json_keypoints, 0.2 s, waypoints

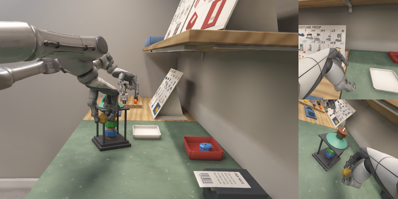R 527 -261 145, 0 1 -100, 94 34 1, 24, tips 14 26 134, 26 66 135, 6 67 135, -11 43 64. L 755 149 162, 7 -53 -84, -99 -12 0, 40, tips 12 -12 134, 16 -89 135, 7 -47 80, -11 -43 71. Base. Camera 352 -1077 360, 38 91 -18, 93 -38 3
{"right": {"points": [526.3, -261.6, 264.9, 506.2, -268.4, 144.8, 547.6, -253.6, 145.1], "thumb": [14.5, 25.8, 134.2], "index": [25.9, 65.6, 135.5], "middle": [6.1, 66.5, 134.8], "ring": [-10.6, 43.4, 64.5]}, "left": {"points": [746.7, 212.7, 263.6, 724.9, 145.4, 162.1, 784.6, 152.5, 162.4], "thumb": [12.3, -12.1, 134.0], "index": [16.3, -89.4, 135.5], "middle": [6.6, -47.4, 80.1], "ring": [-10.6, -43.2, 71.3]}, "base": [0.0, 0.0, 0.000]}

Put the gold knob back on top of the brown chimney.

{"right": {"points": [540.5, -240.1, 311.9, 527.4, -244.5, 191.9, 554.8, -234.7, 192.0], "thumb": [15.5, 42.7, 130.2], "index": [24.3, 57.1, 132.7], "middle": [6.4, 59.9, 132.1], "ring": [-10.6, 44.3, 62.4]}, "left": {"points": [747.1, 213.4, 262.9, 725.3, 146.0, 161.5, 784.8, 153.1, 161.7], "thumb": [12.8, -12.5, 134.1], "index": [16.8, -89.7, 135.5], "middle": [6.6, -47.4, 80.2], "ring": [-10.6, -43.2, 71.4]}}
